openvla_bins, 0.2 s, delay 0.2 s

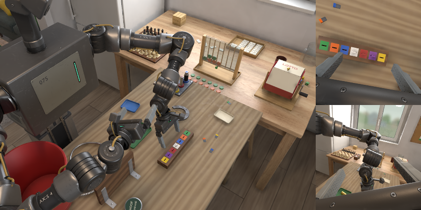R -67 17 872, 33 -63 71, 88 -8 -48, 110. L 60 153 1219, 24 81 53, -59 56 -58, 110. Base. Camera 1119, 0 -70 -72

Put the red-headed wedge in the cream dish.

128 128 128 128 128 128 255 128 128 129 129 128 128 255 128 128 128
